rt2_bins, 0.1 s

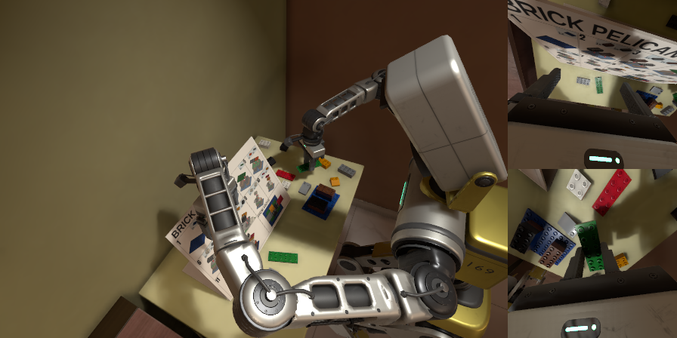R 412 -198 87, 0 0 -100, 77 -64 0, 31. L 503 220 240, 0 0 -100, 0 -100 0, 110. Base. Camera 194 496 851, 38 -56 -73, -87 -49 -8

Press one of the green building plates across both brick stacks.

0 117 142 127 128 128 153 207 128 128 128 128 128 128 0 128 128 128
